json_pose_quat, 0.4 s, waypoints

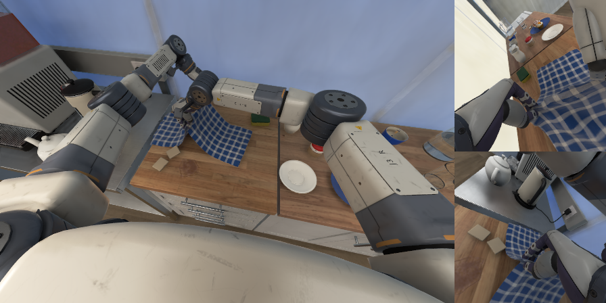R 518 251 144, 1 3 -100, 35 94 3, 1, tips 13 34 125, 24 50 125, 6 52 126, -10 43 56, -22 42 51. L 690 213 143, 0 0 -100, -1 100 0, 0, tips 16 -34 125, 24 -49 125, 6 -48 124, -10 -43 56, -22 -42 51. Base. Camera 121 12 589, 55 10 -83, 17 -98 0
{"right": {"position": [0.518, 0.251, 0.144], "rotation": [0.003, 0.179, 0.984, 0.016], "gripper": 0.001, "thumb": [0.013, 0.034, 0.125], "index": [0.024, 0.050, 0.125], "middle": [0.006, 0.052, 0.126], "ring": [-0.010, 0.043, 0.056], "little": [-0.022, 0.042, 0.051]}, "left": {"position": [0.690, 0.213, 0.143], "rotation": [0.001, -0.007, 1.000, 0.000], "gripper": 0.000, "thumb": [0.016, -0.034, 0.125], "index": [0.024, -0.049, 0.125], "middle": [0.006, -0.048, 0.124], "ring": [-0.010, -0.043, 0.056], "little": [-0.022, -0.042, 0.051]}, "base": [0.000, 0.000, 0.000]}

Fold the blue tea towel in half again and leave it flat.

{"right": {"position": [0.532, 0.268, 0.217], "rotation": [0.010, 0.200, 0.978, 0.060], "gripper": 0.000, "thumb": [0.019, 0.070, 0.108], "index": [0.019, 0.034, 0.118], "middle": [0.005, 0.035, 0.116], "ring": [-0.010, 0.044, 0.055], "little": [-0.021, 0.041, 0.051]}, "left": {"position": [0.703, 0.224, 0.216], "rotation": [-0.001, -0.023, 1.000, 0.003], "thumb": [0.019, -0.069, 0.108], "index": [0.019, -0.032, 0.118], "middle": [0.005, -0.036, 0.116], "ring": [-0.010, -0.042, 0.056], "little": [-0.021, -0.041, 0.052]}}
